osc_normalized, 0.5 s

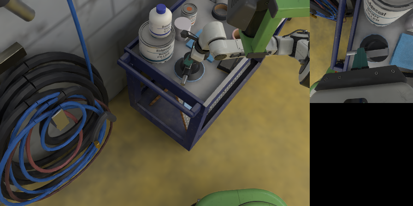R 676 280 843, 12 32 -94, 93 -36 0, 0. Camera -81 510 1915, 47 -6 -88, -8 -100 2

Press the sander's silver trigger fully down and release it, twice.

[0.003, -0.005, 0.032, 0.000, 0.000, 0.000, 1.00]
